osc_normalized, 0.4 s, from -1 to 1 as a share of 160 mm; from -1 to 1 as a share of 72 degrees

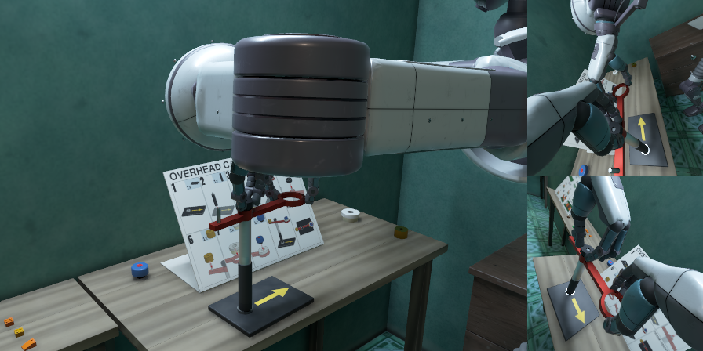R 508 112 246, 0 0 -100, 96 28 0, 55, tips 21 17 153, 35 94 155, 9 93 155. L 538 248 275, 0 1 -100, -10 99 1, 23, tips 21 -33 152, 34 -74 154, 9 -80 154. Camera 33 1043 627, 48 -82 -31, -86 -51 1

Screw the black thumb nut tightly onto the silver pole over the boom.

[0.000, 0.001, 0.000, 0.000, 0.000, 0.000, 0.32, 0.000, 0.000, 0.000, 0.001, -0.001, -0.006, 0.000, 0.000, 0.000, -0.001, 0.020, 0.001, -0.003, 0.004, -0.536, 0.87, 0.001, -0.006, -0.003, 0.000, 0.006, 0.000, -0.001, 0.006, 0.000]
